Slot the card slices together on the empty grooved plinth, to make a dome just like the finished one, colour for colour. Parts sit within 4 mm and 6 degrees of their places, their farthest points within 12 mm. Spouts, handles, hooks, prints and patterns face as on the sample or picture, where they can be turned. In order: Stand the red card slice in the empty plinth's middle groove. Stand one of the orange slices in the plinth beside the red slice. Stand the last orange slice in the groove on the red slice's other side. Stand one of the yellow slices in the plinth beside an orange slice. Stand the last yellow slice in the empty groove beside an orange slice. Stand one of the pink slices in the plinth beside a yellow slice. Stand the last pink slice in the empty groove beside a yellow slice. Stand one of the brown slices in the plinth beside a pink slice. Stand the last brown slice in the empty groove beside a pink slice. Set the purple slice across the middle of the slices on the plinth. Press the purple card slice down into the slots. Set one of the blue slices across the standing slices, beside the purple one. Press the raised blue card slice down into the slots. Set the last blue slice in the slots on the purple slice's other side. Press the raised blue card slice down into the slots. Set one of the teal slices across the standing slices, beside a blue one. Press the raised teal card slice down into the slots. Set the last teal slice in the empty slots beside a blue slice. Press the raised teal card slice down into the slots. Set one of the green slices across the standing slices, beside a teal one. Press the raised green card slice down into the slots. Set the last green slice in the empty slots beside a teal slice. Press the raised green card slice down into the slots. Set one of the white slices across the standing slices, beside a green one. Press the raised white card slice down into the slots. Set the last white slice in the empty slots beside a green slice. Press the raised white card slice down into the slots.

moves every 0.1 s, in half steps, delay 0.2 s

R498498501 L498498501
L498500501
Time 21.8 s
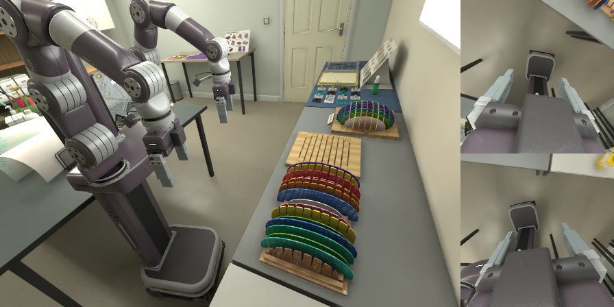C536 R450584359501600501480501402094e394492381 L482587440500600500480500402094e427496465

R498494501
R498488501e500490500 Le503492498
R498484501e500484500 Le507486496
R498482501e502478499 Le509482496
R498476501e500476500 Le509482496
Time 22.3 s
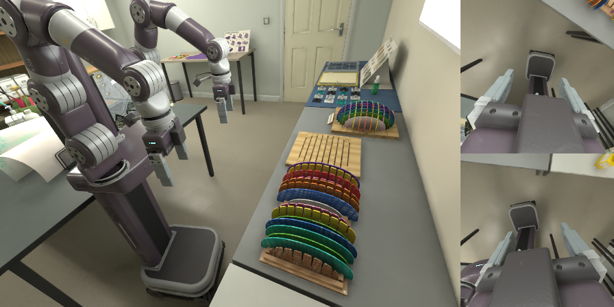C536 R450583359500600501480501402094e393491381 L482587440500600500480500402094e428496465

R498472501e500472500 Le511478495
R498468501e500470500 Le513476494
R498464501e500466500 L498500501e514474493
R497462502e500462500 Le516472492
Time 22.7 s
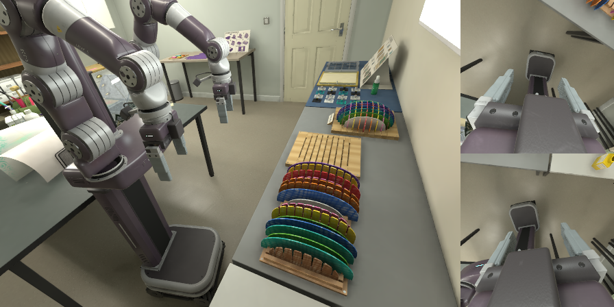C536 R450578359500600501480501402094e394486381 L482587440500600500480500402094e430492464

R497460502e500460500 Le518472491
R498456501e500458500 Le520472491
R498456501e500458500 Le520472491
R498456501e500458500 Le520472491
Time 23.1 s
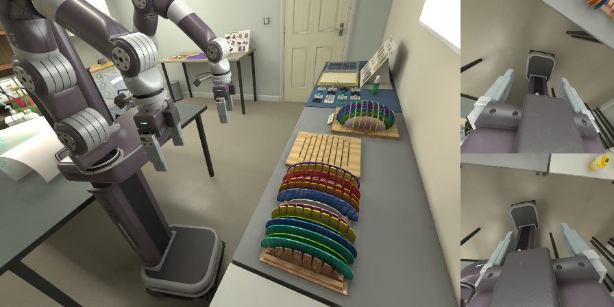C536 R450570359501600501480501402094e394479381 L482587440500600500480500402094e434486462

R497452499e498456501 Le522472490
R497452499e498458501 Le522474490
R498452501e498458501 Le520476491
R497454502e498460501 Le520478491
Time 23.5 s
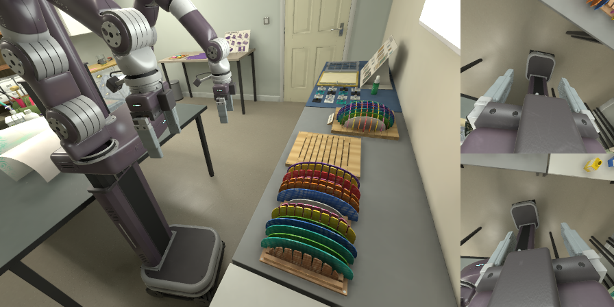C536 R450561359501600501480501402094e393470381 L482587440499600500480500402094e438480460

R497458502e498460501 Le520478491
R498458501e500460500 Le519478489
R498458501e500460500 Le520480491
R498460501e500462500 Le520480491
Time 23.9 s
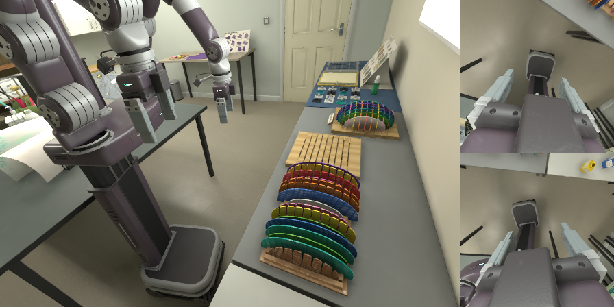C536 R450552359501600501480501402094e393461381 L482587440499600500480500402094e443476458

R497464502e502462499 Le519482489
R497466502e503460498 L496496501e519482489
R497472502e506462498 Le519482489
R498476501e503470498 Le514486493
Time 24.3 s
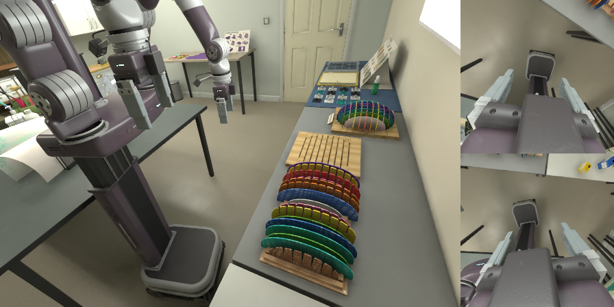C536 R450543359501600501480501402094e393453381 L482587440499600500480500402094e447472456

R498478501e500480500 L498498501e511492495
R498482501e498486501 Le506494498
R497486502e500490500 L497496502e504494499
hold
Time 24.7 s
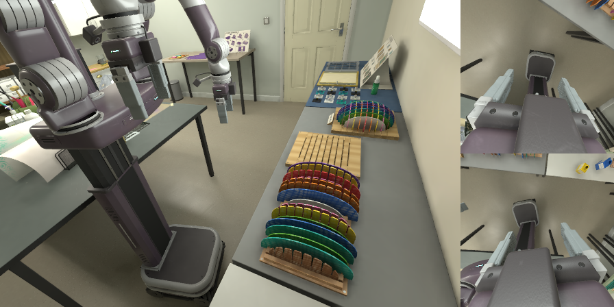C536 R450538359500600501480501402094e394446381 L482587439500600500480500402094e451469454

hold
hold
hold
B503500499
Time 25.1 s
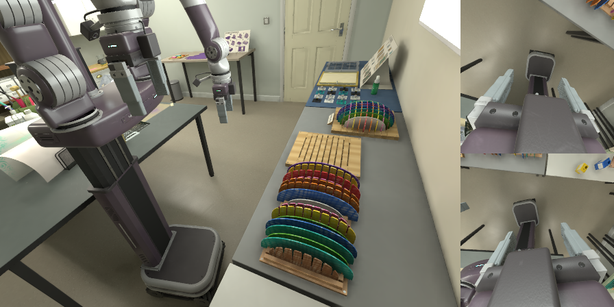C536 R450537359500600501480501402094e394445381 L482587439500600500480500402094e451469454

B510499495
R500498500 B521498490
B533498485
B543497481
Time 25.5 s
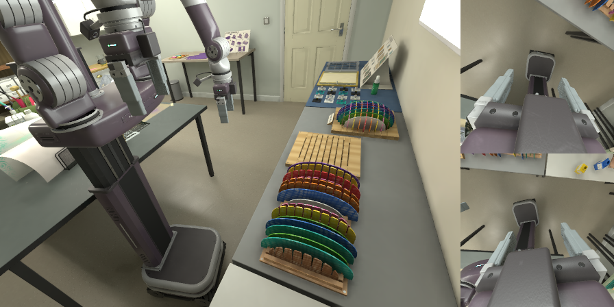C536 R451536358501600500479501402094e395445380 L484586438500600500479500402094e453469453

B551496477
B557495474
B561495472
B562494472
